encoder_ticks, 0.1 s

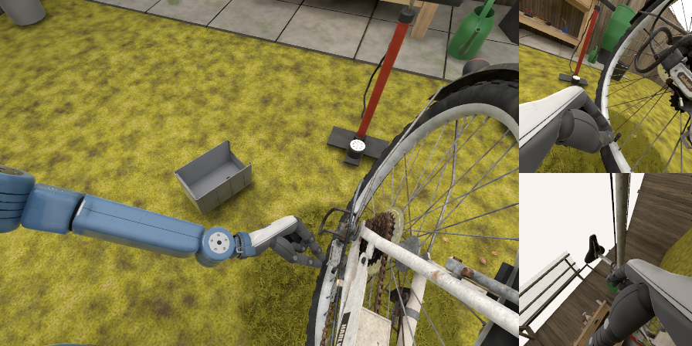R joints -23 36 -10 143 24 5 92, 473 -110 777, 25 93 28, 90 -33 28, 136, tips 21 -16 175, 30 149 177, 6 149 178, -18 150 173, -40 147 146. L joints 12 31 -43 74 123 18 -10, 768 228 202, 57 -65 -50, -76 -65 0, 0, tips 21 -57 177, 24 -74 179, 9 -62 100, -14 -57 89, -30 -56 81. Torso joints 18. Camera 544 34 976, 20 54 -82, 93 -37 -2
1791,2456,1933,3675,2320,2109,3095,136,21,-16,175,30,149,177,6,149,178,-18,150,173,-40,147,146,2186,2400,1554,2886,3449,2253,1931,0,21,-57,177,24,-74,179,9,-62,100,-14,-57,89,-30,-56,81,18

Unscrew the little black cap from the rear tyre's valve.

1790,2456,1933,3675,2320,2109,3095,136,21,-15,175,30,148,177,6,149,178,-18,150,173,-40,147,146,2193,2361,1567,2846,3422,2272,1942,0,21,-55,176,23,-77,178,9,-62,104,-14,-57,92,-29,-56,84,18
